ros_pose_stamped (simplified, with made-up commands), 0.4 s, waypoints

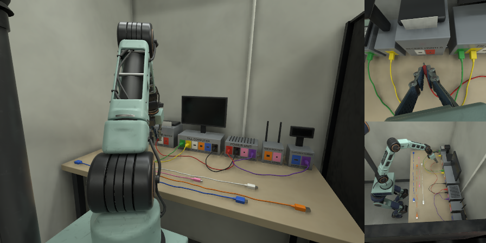R 630 278 84, 48 12 -87, 25 -97 0, 11. Base. Camera -218 -215 363, 91 37 -19, 38 -92 2
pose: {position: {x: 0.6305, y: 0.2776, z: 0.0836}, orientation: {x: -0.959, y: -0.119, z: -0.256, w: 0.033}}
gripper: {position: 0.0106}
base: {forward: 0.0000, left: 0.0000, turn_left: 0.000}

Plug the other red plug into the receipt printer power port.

pose: {position: {x: 0.6496, y: 0.2662, z: 0.0617}, orientation: {x: -0.965, y: 0.001, z: -0.260, w: -0.003}}
gripper: {position: 0.0000}
base: {forward: 0.0000, left: 0.0001, turn_left: 0.000}
